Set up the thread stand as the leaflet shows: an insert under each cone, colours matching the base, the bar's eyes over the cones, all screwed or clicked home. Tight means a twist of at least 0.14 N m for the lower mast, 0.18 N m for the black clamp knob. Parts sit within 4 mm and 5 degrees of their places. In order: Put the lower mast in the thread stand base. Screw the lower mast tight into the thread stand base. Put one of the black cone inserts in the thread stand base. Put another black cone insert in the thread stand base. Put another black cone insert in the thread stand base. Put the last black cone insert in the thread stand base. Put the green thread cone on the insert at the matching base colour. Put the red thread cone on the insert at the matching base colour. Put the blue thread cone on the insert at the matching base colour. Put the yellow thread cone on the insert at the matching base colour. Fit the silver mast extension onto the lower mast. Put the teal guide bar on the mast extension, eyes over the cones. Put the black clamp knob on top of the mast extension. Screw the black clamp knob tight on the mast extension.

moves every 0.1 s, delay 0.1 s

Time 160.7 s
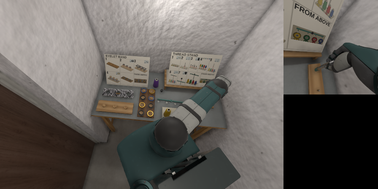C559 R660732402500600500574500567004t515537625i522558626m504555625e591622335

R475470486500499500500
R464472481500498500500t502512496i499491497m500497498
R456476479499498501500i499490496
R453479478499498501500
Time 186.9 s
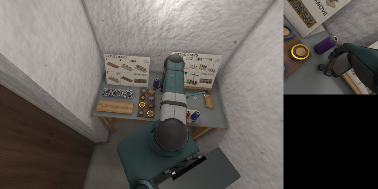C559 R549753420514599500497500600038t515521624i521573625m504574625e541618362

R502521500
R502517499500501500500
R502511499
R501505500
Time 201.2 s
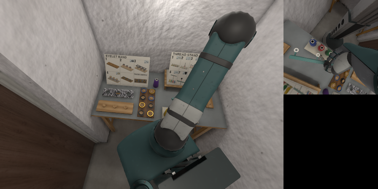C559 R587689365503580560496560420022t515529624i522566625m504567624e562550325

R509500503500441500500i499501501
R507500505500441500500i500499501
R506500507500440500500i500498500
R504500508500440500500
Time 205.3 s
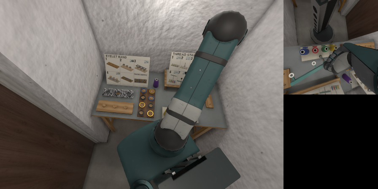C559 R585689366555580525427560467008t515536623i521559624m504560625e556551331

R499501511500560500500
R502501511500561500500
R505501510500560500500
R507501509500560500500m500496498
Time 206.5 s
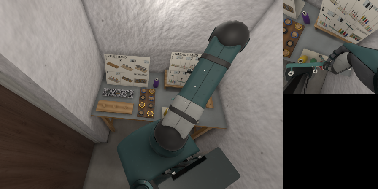C559 R588689369462580453550560562008t516535623i521558625m504559625e566558331

R505501491500560500500
R503501489500560500500
R500501488500560500500
R498501489500560500500
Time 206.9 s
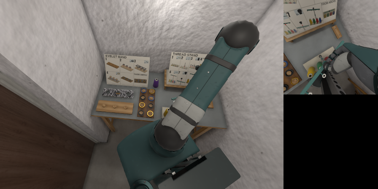C559 R589689368440580500580560500008t516535623i521558625m504558624e567555327

R496501490500560500500
R494501491500560500500m500499500
R492501492500560500500
R490501494499560501500t501502499
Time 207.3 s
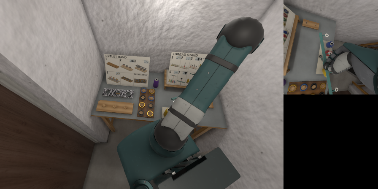C559 R589689366458580543557560444008t515535623i521558625m504559625e566552325

R489501497499560501500
R489501499500560500500
R490501501500555500500
R494500502500535500500t500501500i500499500m500499500
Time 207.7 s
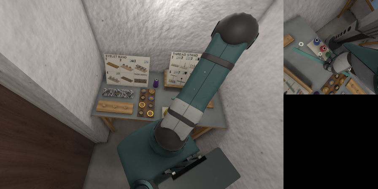C559 R586689365512580559485560422007t516536623i521558625m504559625e560550326

R498499502500513500500t500499500i500501500m500501500
Rt500496500i500503500m500503500
R501499502500496500500t500494501i500505500m500505500
R504500501500475500500t500493501i500508500m500508500
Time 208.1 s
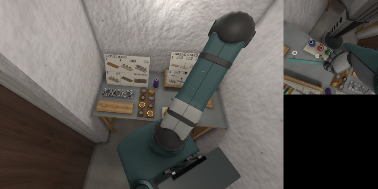C559 R586689365517580558478560423013t516533623i521562625m504562625e560550326

R507500501500453500500t500494501i500508500m500509500
R509500501500443500500i499507500m500506500
R509500503500441500500t499497500i500502500m500501500
R507500505500441500500i500499500
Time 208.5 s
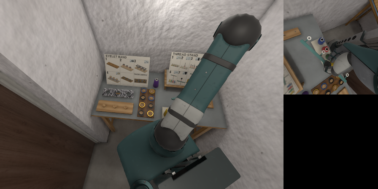C559 R588689366471580553538560430027t516527624i521570625m504570625e564551325

R506500507500441500500
R504500508500441500500
R502500508500440500500
R501500509500440500500
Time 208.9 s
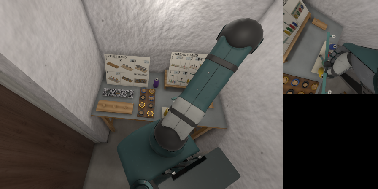C559 R589689367441580511578560486027t515526624i521568625m504568625e567554326

R499500509500441500500
R497500508501441500500
R494500507501440500500
R493500506500441500500
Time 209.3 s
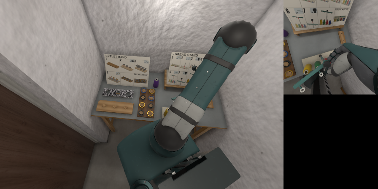C559 R588689369454580461560560552027t515526624i521568625m504568625e566557330

R492500505500441500500
R492500503500441500500
R491500500500441500500
R491500498500441500500
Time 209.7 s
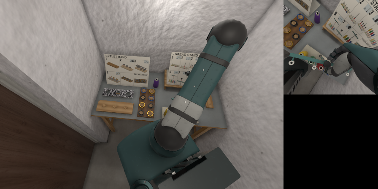C559 R586689369502580440497560580027t515526624i521568625m504568625e562558334

R491500496500441500500
R492499495500441500500
R494499494500440500500
R496500492500441500500
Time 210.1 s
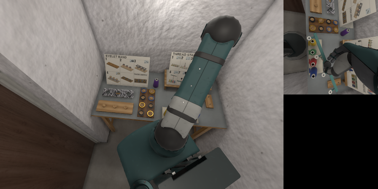C559 R585689368548580464436560548027t515526624i521568625m504568625e558555334

R497500491500441500500
R499500491499441500500
R501500491499441500500
R503501491500441500500
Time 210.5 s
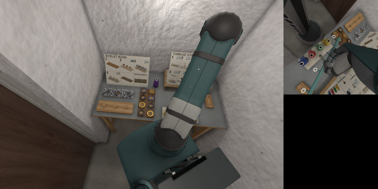C559 R585689366558580515423560480027t515526624i521568625m504568625e556552331

R504503493500445500500
R503502496500465500500
hold
R500500500500498500500
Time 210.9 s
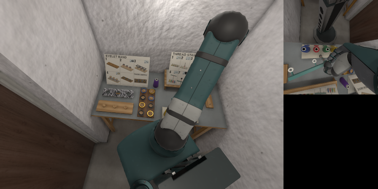C559 R585690365543580543443560444027t515526624i521568625m504568625e557551329

hold
hold
Rt500503500i500496500m500496500
hold
Rm500496500
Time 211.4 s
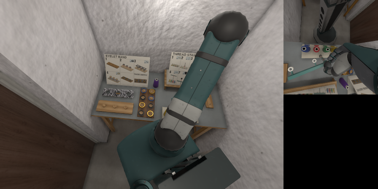C559 R585690365543580543443560444024t515527624i521566625m504567625e557551329

Rt500503500i500496500m500496500
Ri500496500m500496500
Rt500503500i500496500m500496500
Rt500503500i500501500m500495500
Rm500501500
Rt500501500i500497500m500499500
Rt501506498i499493498m500497498
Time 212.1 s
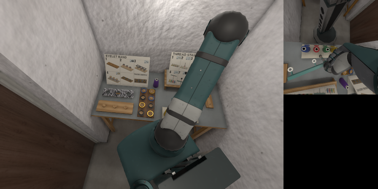C559 R585690365543580543443560444015t515532624i521563625m504562626e557551329

R500500501500504500500t500504499i500494499m500497499
R498500504500525500500t500506499i500494499m500496499
R497500507500547500500t500503499i500495499
R497500509500557500500
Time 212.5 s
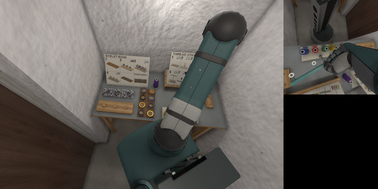C559 R585689366555580525427560467011t514534624i522560626m504561626e556552331

R499500511500560500500
R501500511500560500500
R504500510500560500500
R506501509500560500500t501502500
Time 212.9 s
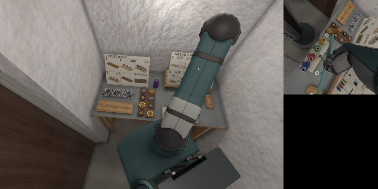C559 R584689368554580472429560536011t515534623i522560626m504561626e557555334

R507500507501560500500
R509500505501560500500
R510500503500560500500
R510500501500560500500
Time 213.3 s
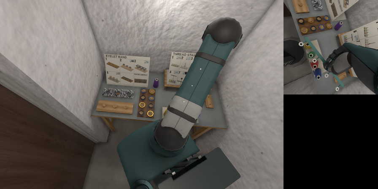C559 R586689369512580441483560578011t515534624i522560626m504560626e562558334

R511501498500560500500
R510501496500560500500
R509500494500560500500
R507500492500560500500
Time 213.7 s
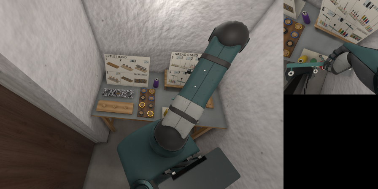C559 R588690369462580453550561562011t516534624i522560625m504560625e566558331

R505500491500560500500
R503501489500560500500
R501501489500560500500
R498500489500560500500
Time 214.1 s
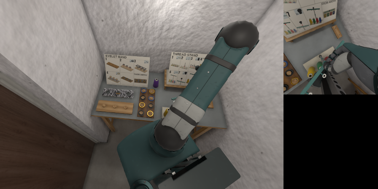C559 R589690368440580500580560499010t515534624i521559625m504560625e568555327

R496500489500560500500t500503499
R494501490500560500500
R492501492500560500500
R491500494500560500500
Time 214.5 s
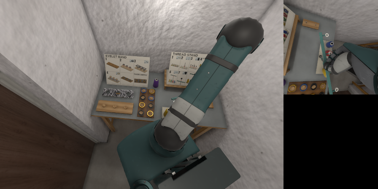C559 R588690366463580548550560438010t515534623i521559625m504560625e565552325

R490501496499560501500
R489501499499559501500
R490500501500556500500t500501500i499498499
R494499501500535500500i500499500m500499500
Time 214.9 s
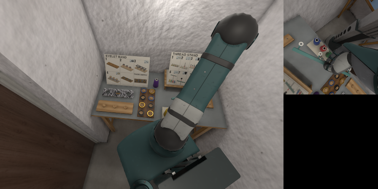C559 R587690365512580559485560422010t515535623i521559625m504560625e560550327

R497498501500513500500t500499500i500501500m500501500
Rt500496500i500503500m500503500
R501499501500496500500t500494500i500505500m500505500
R504500501500475500500t500494501i500508500m500508500
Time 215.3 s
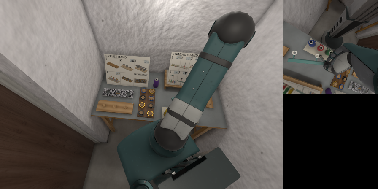C559 R586689365517580558477560424016t515532623i521563625m504563626e560550326

R507500501500453500500t500495501i500507500
R509500501500443500500i500505500m500503500
R509500502500441500500i500501500
R507500505500440500500t500498500i500499500
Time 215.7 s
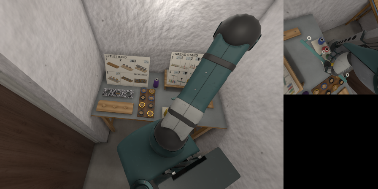C559 R588689365471580553538560430027t515527624i521570625m504569626e564551325

R506500507500441500500
R504500508500441500500
R503500508500441500500m500499500
R501500509500440500500
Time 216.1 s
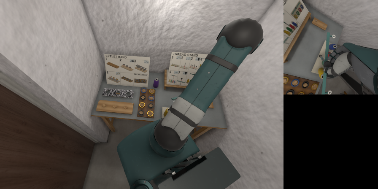C559 R589689367441580511578560485027t515526624i521568625m504568626e567554326

R498500509500440500500
R496500509500440500500
R495500507500441500500
R494499506501441500500
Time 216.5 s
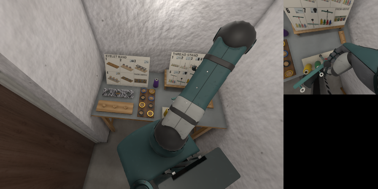C559 R588689369450580465566561545027t515526624i521568625m504568626e567557330

R492500505501441500500
R491500502500441500500
R491500500500441500500
R491500499500441500500
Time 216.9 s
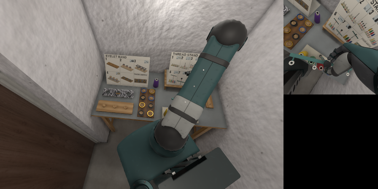C559 R586689369502580440497560580027t515526624i521568625m504568626e562558334

R491500497500441500500
R492500495500440500500
R494500493500440500500
R496500492500441500500
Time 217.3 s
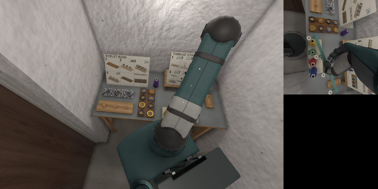C559 R585689368548580464436560548027t515526624i521568625m504568626e558555334

R497500491500441500500
R499499491499441500500
R501500491499441500500
R503501491500441500500
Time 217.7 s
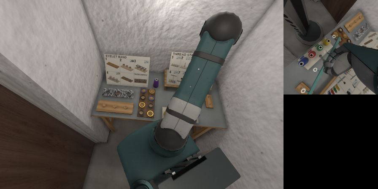C559 R585689366558580515423560481027t515526624i521568625m504568626e556552331

R504503492500445500500
R503502496500466500500
R501500499500487500500
hold
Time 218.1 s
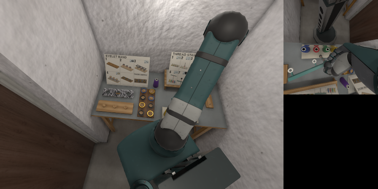C559 R585690365543580543444560444027t515526624i521568625m504568626e557551329

hold
Rt500505500i500495500m500494500
hold
Ri500495500m500494500
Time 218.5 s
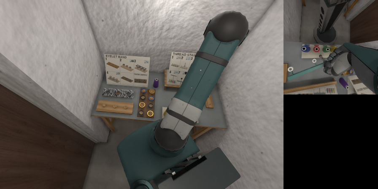C559 R585690365543580543444560444020t515529624i521565626m504564626e557551329

Rt500504500i500494500m500494499
Rt500504500i500495500m500494499
Rt500504500i500499500m500499499
Rt501502499i499497499m501498499
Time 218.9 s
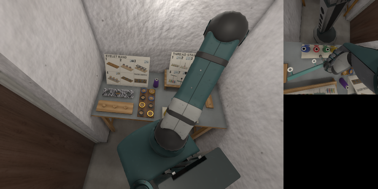C559 R585690365543580543443560444014t515532625i522562626m504561626e557551329

Rt501508497i499493497m501496498
R500500501500504500500t501505498i499494498
R498500504500525500500
R497500507500547500500
R497500510500557500500
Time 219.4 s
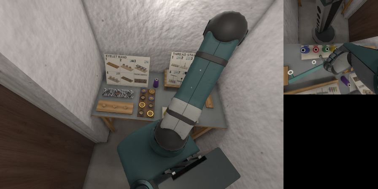C559 R585690366552580531431560460011t515534623i521561625m504560626e556552331

R499500511500560500500
R502500510500560500500t500502500
R504500509500560500500
R506501509500561500500
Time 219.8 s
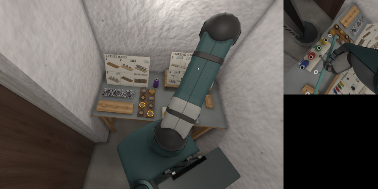C559 R584690367556580479425560527011t515534623i521561625m504561626e557555334

R507500507500560500500
R509500505500560500500
R510501503501560500500
R510501500501560500500
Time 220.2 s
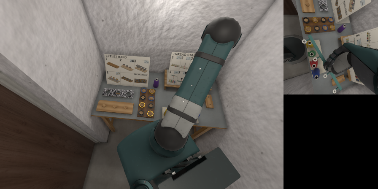C559 R586690369519580443474561575011t515534624i521560625m504560625e562558334

R510500498500560500500
R510500496500560500500
R509501494500560500500
R507500492500560500500
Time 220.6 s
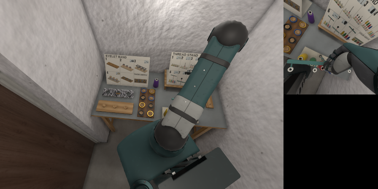C559 R588690369468580449543560567011t515534624i521560625m504560625e566559331

R505500490500560500500
R503501489500560500500
R501501489500560500500i500496499
R498500489500560500500t500503499
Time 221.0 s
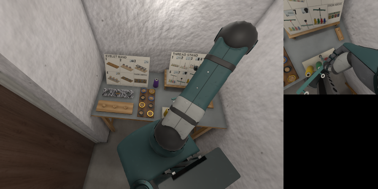C559 R589690368440580493579560509010t515534624i521560625m504559625e568556327

R496500489500561500500
R494501491500560500500t501503499
R492501492500560501500
R491501494499560501500
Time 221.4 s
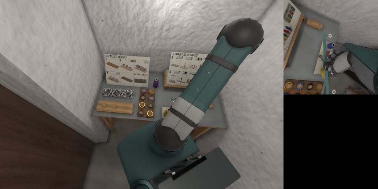C559 R589690366458580543557560444009t515534624i521559625m504559625e565552325

R490501497499560501500
R489501499500560500500
R489500501500556500500i500498499m500498499
R493499502500535500500t500501500i500499500m500499500
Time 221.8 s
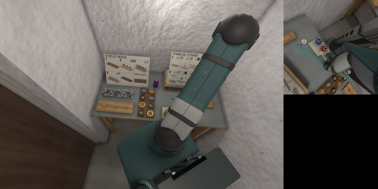C559 R587690365506580560492561421009t515535623i521559625m504559625e560550327

R498498501500513500500t500499500i500501500m500501500
Rt500496500i500503500m500504500
R501500501500496500500t500494500i500505500m500505500
R503500501499475500500t500493501i500507500m500507500
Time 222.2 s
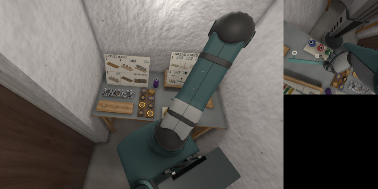C559 R586689365519580558476561424012t515534623i521561625m504562625e560550327

R507500501499453500500i499507500m500507500
R510500501500443500500t500496501i499506500m500504500
R509500502500441500500i500502500m500501500
R507500505500440500500i500499500m500499500
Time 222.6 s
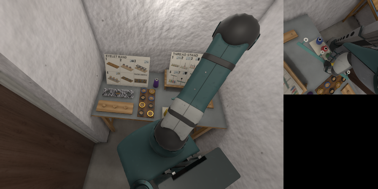C559 R588689365477580556530560426027t515527624i521570625m504569625e564551325

R506500507500441500500
R504500508500441500500
R502500508500441500500
R501500509501440500500
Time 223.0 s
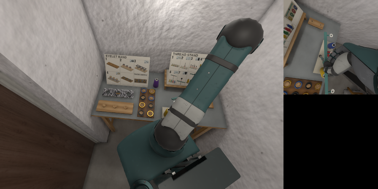C559 R589689367442580517576560476027t515526625i521568625m504568625e567554326

R499500509500440500500
R497500509500441500500
R494500507501441500500
R493500506501440500500
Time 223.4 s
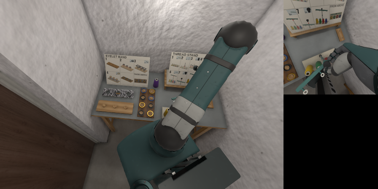C559 R588689369450580466566560545027t515526625i521568625m504568625e567558331

R492500504500440500500
R491500502500441500500
R491500501500441500500
R491500499500441500500
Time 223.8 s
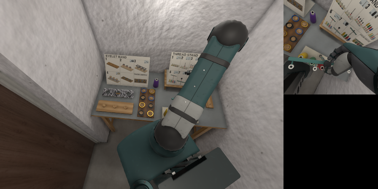C559 R586689369496580440506560580027t515526625i521568625m504568625e562558334

R492500496500441500500
R492499495500441500500
R494499494500441500500
R495500492500441500500
